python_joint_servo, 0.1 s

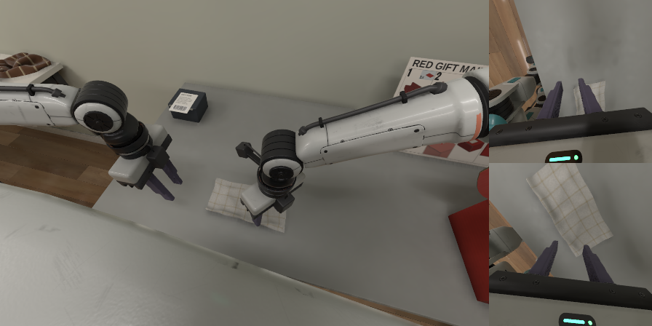R joints 102 1 -120 106 93 -59 48, 334 24 80, 2 0 -100, 80 -60 2, 57. L joints 105 78 -121 136 83 -70 -29, 307 273 122, 2 -11 -99, 100 6 2, 37. Torso joints 398. Base. Head 18 55. Camera 139 22 576, 55 18 -82, 31 -95 0
right.servo_j([1.774, 0.021, -2.098, 1.852, 1.615, -1.022, 0.841])
right.gripper.move(0.057)
left.servo_j([1.831, 1.354, -2.114, 2.373, 1.440, -1.222, -0.503])
left.gripper.move(0.037)
torso.move(0.398)
base.move(0.000, 0.000, 0.000)
head.move(0.314, 0.960)

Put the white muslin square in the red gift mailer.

right.servo_j([1.781, 0.010, -2.077, 1.802, 1.668, -1.043, 0.938])
right.gripper.move(0.061)
left.servo_j([1.875, 1.441, -2.079, 2.339, 1.528, -1.276, -0.634])
torso.move(0.397)
